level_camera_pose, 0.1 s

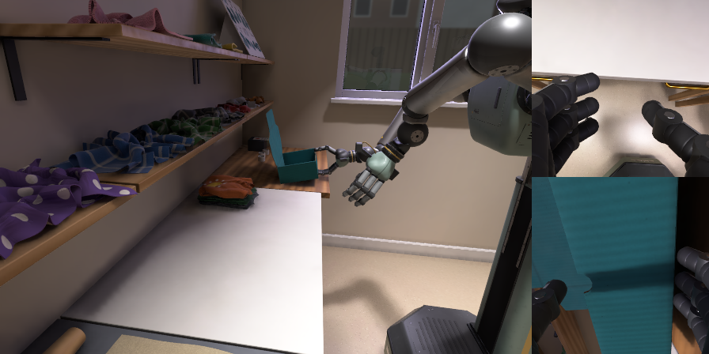R 273 419 1502, -97 19 11, 19 98 -8, 96, tips 0 -58 145, 23 56 147, 0 56 147, -23 57 147. L 265 338 863, -58 81 11, 17 -1 98, 38, tips 0 29 145, 23 -26 147, 0 -27 147, -23 -27 147. Base. Camera 1268, 1 32 95, 100 -2 0
R568605626403519511519598492096t500500500i500500500m500500500r500500500 L566584466442581511517499598038t500500500i500500500m500500500r500500500 B500500500

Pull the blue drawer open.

R570605625403519511519598492097m500501500 L566584466442581511517500598038m500500499
